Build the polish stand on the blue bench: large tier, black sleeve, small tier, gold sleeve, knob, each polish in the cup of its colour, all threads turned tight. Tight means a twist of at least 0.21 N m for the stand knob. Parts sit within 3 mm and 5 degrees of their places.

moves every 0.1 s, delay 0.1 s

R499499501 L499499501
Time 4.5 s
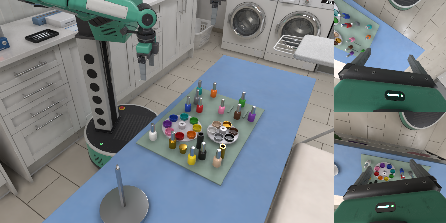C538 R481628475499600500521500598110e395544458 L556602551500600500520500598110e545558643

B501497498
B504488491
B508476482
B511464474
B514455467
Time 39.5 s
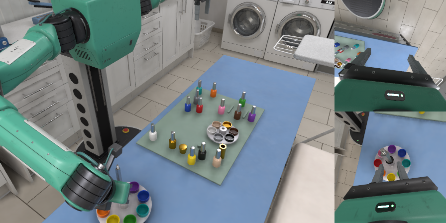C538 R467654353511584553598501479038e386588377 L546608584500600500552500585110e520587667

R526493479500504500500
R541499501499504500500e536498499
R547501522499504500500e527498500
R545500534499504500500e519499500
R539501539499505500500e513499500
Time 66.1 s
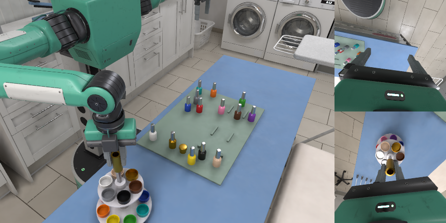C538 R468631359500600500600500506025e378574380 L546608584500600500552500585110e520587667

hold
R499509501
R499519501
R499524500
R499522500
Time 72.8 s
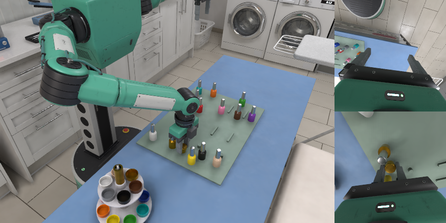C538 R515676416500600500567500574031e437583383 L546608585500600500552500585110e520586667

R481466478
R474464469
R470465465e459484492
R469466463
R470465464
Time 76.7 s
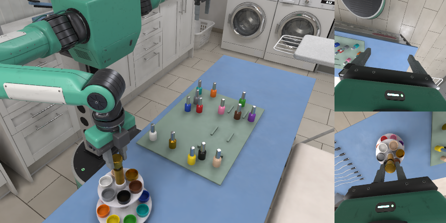C538 R468630358499600500567500574031e378576380 L546608584500600500552500585110e521587667

R499502501
R499501501
hold
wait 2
R500500501
R500502501500504500500
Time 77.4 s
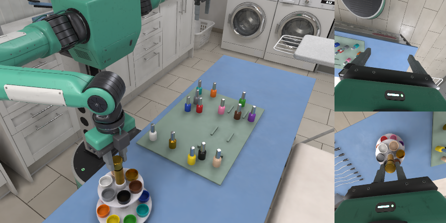C538 R468631358499600500567500574031e378576380 L546608584500600500552500585110e521587667

R499502500500523500500e501497500
R499500501500543499500
R499500500500554500500
R499500500500556500500e501498500
R499500501500556499500
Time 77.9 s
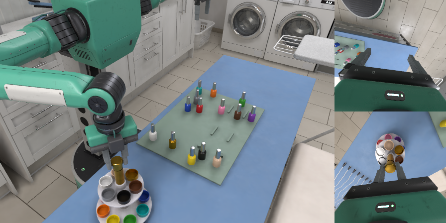C538 R468632358499600500595501531031e378576380 L546608584500600500552500585110e520587667

R499500500500557500500
R499500501500557500500e501498500
R499500501500557499500
R499500501500556499500
R499500501500556499500
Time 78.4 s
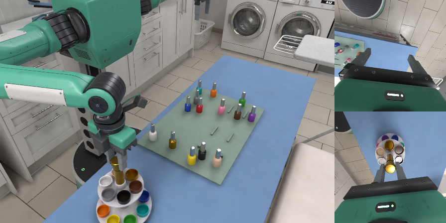C538 R468632358499600500576501434031e378575380 L546608584500600500552500585110e520587667

R499501501500557500500e502497500
R499501501500556500500
R499501501500556500500
R499501501500556500500e501499500
R499501501500556500500
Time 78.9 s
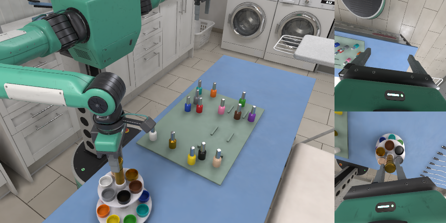C538 R468632358499600500483500401031e378574380 L546608584500600500552500585110e520587667

R499501501500556500500
R499501501500557499500e501498500
R499501501500557499500
R499501501500557500500
R499501501501556500500e502498500
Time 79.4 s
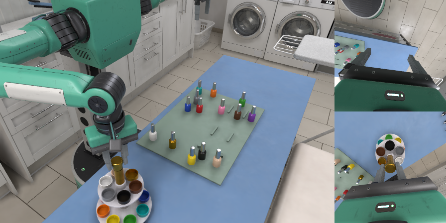C538 R468632358500600499407499463031e378574380 L546608584500600500552500585110e520587667

R499501501501556499500
R499501501500556499500
R499501501500557499500e501498500
R500501501500557499500
R500501501500556499500
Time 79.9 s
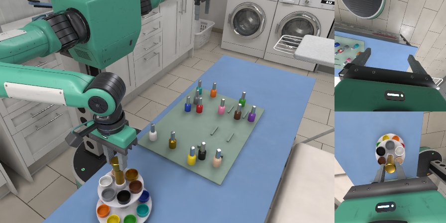C538 R468632358499600500421500561031e378573380 L546608584500600500552500585110e520587667

R500501501500553499500
R500501501500534499500
R499501501500513500500
hold
hold
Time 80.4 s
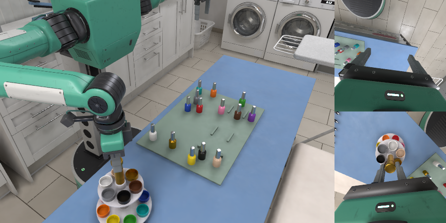C538 R468632358499600500479500598031e378573380 L546608584500600500552500585110e520587667

R499499501500500500500
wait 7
R499499501500500500511
hold
hold
hold
hold
hold
hold
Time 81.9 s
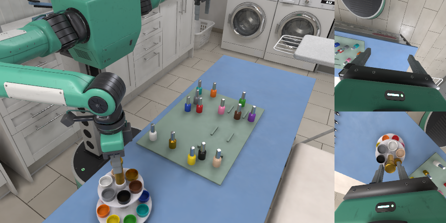C538 R468632358499600500480500598042e378573380 L546608584500600500552500585110e520587667

R499500501500486500500
R499501500500465500500
R499501500500450500500
R499500500500446500500e500500500
R500499501500446500500
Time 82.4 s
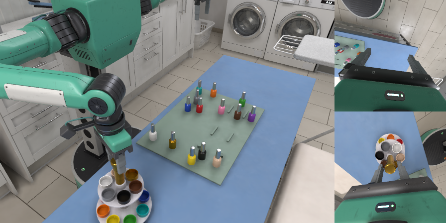C538 R468632358499600500434499575042e378574380 L546608584500600500552500585110e520587667

R500498501500446500500
R499499501500446500500
R499499500500446499500e500500500
R499499500499445499500
R499499501499446500500
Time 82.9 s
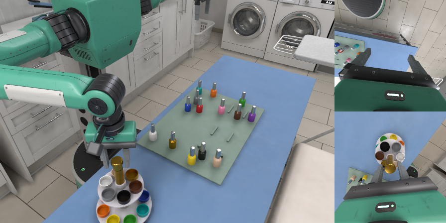C538 R468632358500600501401500486042e378575380 L546608584500600500552500585110e520587667

R499500501500446500500e501499500
R500499501500446500500
R500498501499446500500
R499499501499447500500
R499500500500446500500e500500500
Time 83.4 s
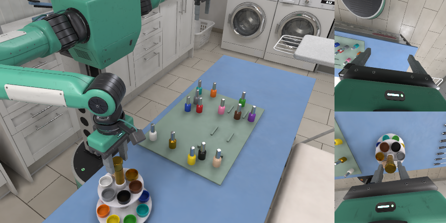C538 R468632359500600500457500410042e378575380 L546608584500600500552500585110e520587667

R499499500500446500500
R499499501500446500500
R499499501500446500500
R499499501500446500500e501498500
R499499501500446500500
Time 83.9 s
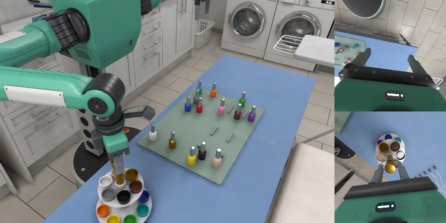C538 R468632358500600500551500414042e377576380 L546608584500600500552500585110e520587667

R500499501500446500500
R499499500499447500500
R499499500499446500500e501498500
R499499501500446500500
R500499501500446500500
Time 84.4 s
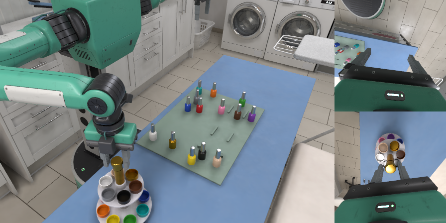C538 R468632358500600500600500495042e377576380 L546608584500600500552500585110e520587667

R499500501500446500500
R499499500500460500500
R499499501500480500500
R499499501
R499499501499500500460
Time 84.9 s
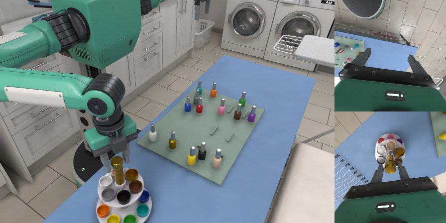C538 R468632359500600501581500558042e377577380 L546608584500600500552500585110e520587667

R499499500499501500460
R499499500500500500463
hold
hold
hold
R499499500500522500500e502496500
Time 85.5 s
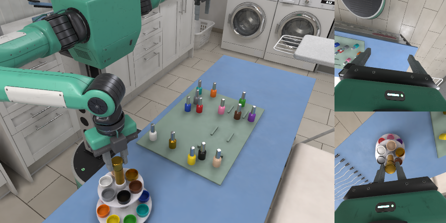C538 R468632359500600500581500558031e377577380 L546608585500600500552500585110e520587667

R499499500500544500500
R499499500500554500500
R499499500500555500500
R499499500500554500500e502497500
R499499500500555500500
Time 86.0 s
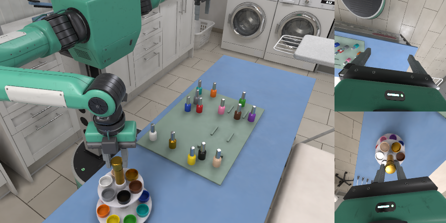C538 R468632359500600500600500492031e377576380 L546608584500600500552500585110e520587667

R499499500500554500500
R499499500500554499500
R498499500500554499500e501497500
R498499500500554500500
R498499500500554500500
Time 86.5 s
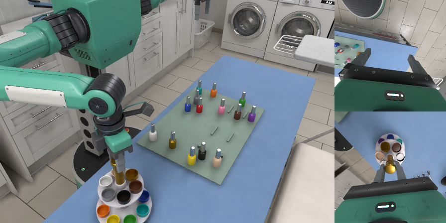C538 R468632359500600500548500413031e378576380 L546608584500600500552500585110e520587667

R498499501500554500500
R498499501500554500500e502497500
R498499501500554500500
R498499501500554500500
R498499501500554499500
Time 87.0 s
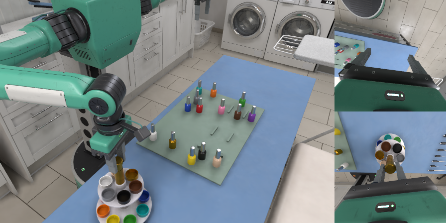C538 R468632358499600500454500411031e378575380 L546608584500600500552500585110e520587667

R498499501500554499500e502497500
R499499501501555500500
R499499501501553500500
R499499501501553499500
R499499501500554499500e502497500
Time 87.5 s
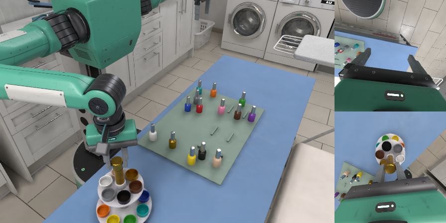C538 R468633358499600500401499490031e378575380 L546608584500600500552500585110e520587667

R499499501500555499500
R499499501500554500500
R499499501500555500500
R499499501500554499500e502497500
R499499501500551499500
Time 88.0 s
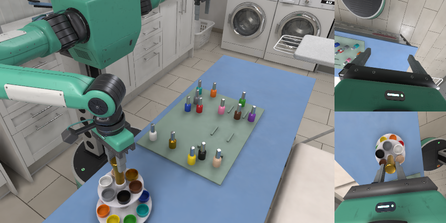C538 R468633358499600500436499577031e378574380 L546608584500600500552500585110e520587667

R499499501500532500500
R499499501500512500500
hold
hold
R499499501500500500511
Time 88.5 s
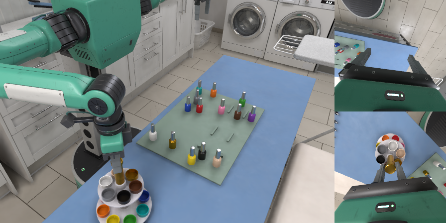C538 R468633358500600500480500598031e378574380 L546608584500600500552500585110e520587667

hold
hold
hold
R500499500500496500500
R500499500500478500500
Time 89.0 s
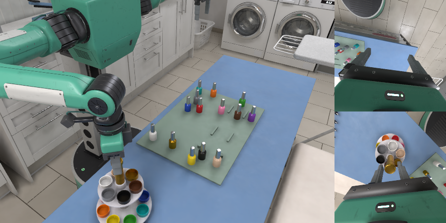C538 R468633358499600500479500598042e378574380 L546608584500600500552500585110e520587667

R499499501500458500500
R499499501500448500500e500500500
R499499501500447500500
R499499500499447500500
R499499500499446500500e501500500
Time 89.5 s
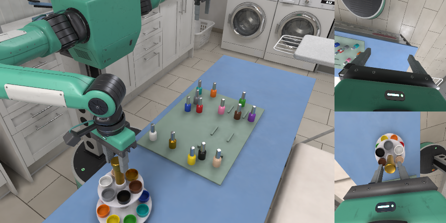C538 R468632359499600500416499554042e378574380 L546608584500600500552500585110e520587667

R499499501500446500500
R500499501500446500500
R499500501500447500500e500499500
R499499501500446500500
R499498501500446500500
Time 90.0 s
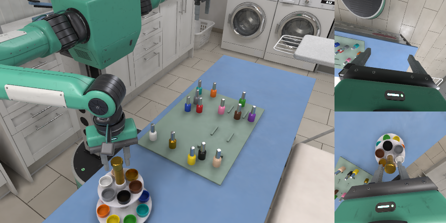C538 R468633358499600500408499460042e378575380 L546608584500600500552500585110e521587667

R499499500500446500500
R500500500500447499500e500500500
R500499501500447499500
R499498501500446500500
R499499501499446500500
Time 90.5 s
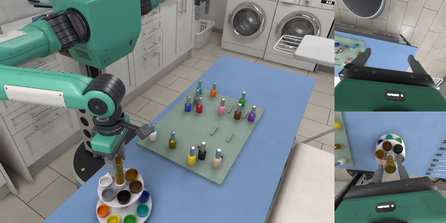C538 R468633359500600500482500402042e377575380 L546608584500600500552500585110e520587667

R499500500499446500500e501499500
R499500501500446500500
R499498501500446500500
R499499501500446500500
R499499501500446500500e501498500
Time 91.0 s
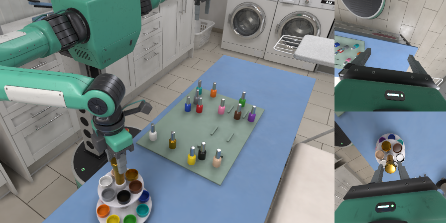C538 R468632358500600500572500430042e377576380 L546608584500600500552500585110e520587667

R499499500500446500500
R500498500499446500500
R499500501499447500500
R499500501500446500500
R499499501500450500500e501498500
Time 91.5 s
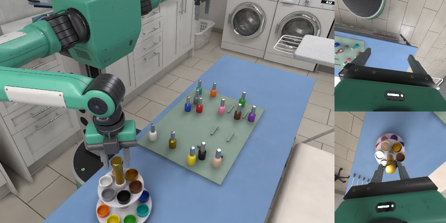C538 R468633359500600500598500521042e377576380 L546608584500600500552500585110e520587667

R499499500500467501500
hold
R500499501500498500500
R499499501500500499460
R499499501500500500460
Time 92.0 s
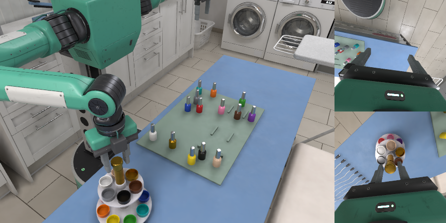C538 R468633358500600500582500557042e378576380 L546608584500600500552500585110e520587667

R499499501500500500468
hold
hold
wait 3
R499499500500522500500
R499499500500544500500
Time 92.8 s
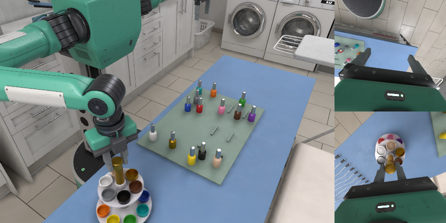C538 R468633358500600500584500555031e377576380 L546608584500600500552500585110e520587667

R499499500500554500500
R499499500500554500500e501497500
R499499500500554500500
R499499501500554500500
R499499501500554500500
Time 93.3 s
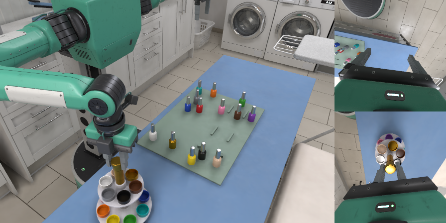C538 R468633358500600500593500462031e377576380 L546608585500600500552500585110e520587667

R499499501500554500500e502497500
R499499501500555500500
R499499501500554500500
R499499501500554500500
R499499501500554500500e502497500
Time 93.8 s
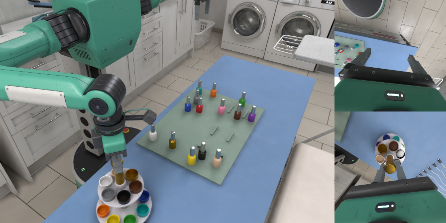C538 R468633358499600500520500402031e378576380 L546608584500600500552500585110e520587667

R499499501500554499500
R499499501500554499500
R499499501501554500500e501498500
R499499501501554500500
R499499501501553500500
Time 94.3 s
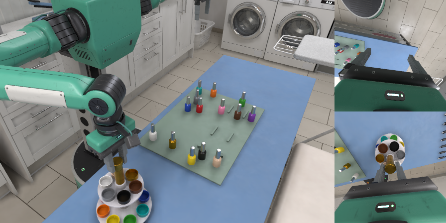C538 R468633358499600500430499429031e378575380 L546608584500600500552500585110e520587667

R499499501500555499500e501498500
R499499501500555499500
R499499501500554499500
R499499501501554499500
R499499501501554499500e502497500
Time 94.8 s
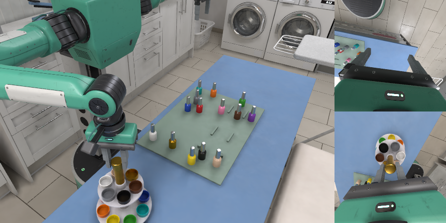C538 R468633358499600500402499519031e378575380 L546608584500600500552500585110e520587667

R499499501500555499500
R499499501500554500500
R499499501500554500500
R499499501500550500500e502497500
R499499501500532500500
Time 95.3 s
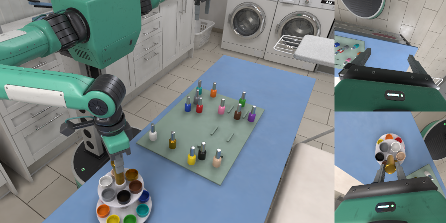C538 R468633358499600500461500592031e378574380 L546608584500600500552500585110e520587667

hold
hold
hold
R499499501500500500511
hold
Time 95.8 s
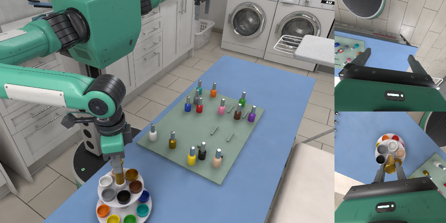C538 R468633358499600500480500598031e378574380 L546608584500600500552500585110e520587667

hold
hold
R499499500500488500500
R499499500500468500500
R499499501500453500500
R499499501500447500500e501499500
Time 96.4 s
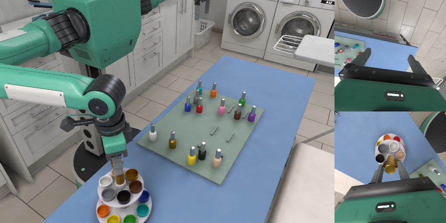C538 R468633358499600500459499591042e378574380 L546608584500600500552500585110e520587667

R499500501499446500500
R500499500499446499500
R499499500500446500500
R499499501500447500500e502497500
R500499501500447500500
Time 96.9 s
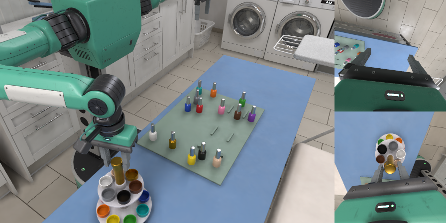C538 R468633358499600500402499518042e377575380 L546608584500600500552500585110e520587667

R500498501500447500500
R499499501499446500500
R499500500499446500500
R499499500500446500500e501499500
R499499501500447500500
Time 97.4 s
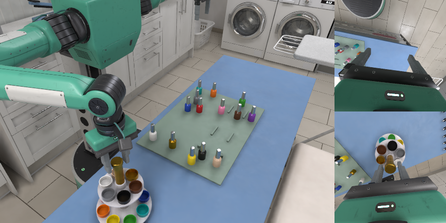C538 R468633358499600500430499428042e378575380 L546608584500600500552500585110e520587667

R499499501500447500500
R499499501500447500500
R499499500500447500500e500499500
R499499501500446500500
R500499501500447500500
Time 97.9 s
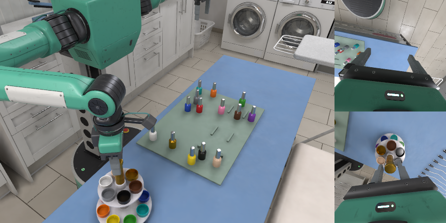C538 R468633358499600500520500402042e377576380 L546608584500600500552500585110e520587667

R500499501500447500500
R499499500500447500500e501499500
R499499500500446500500
R499499501500446500500
R499500501500447500500
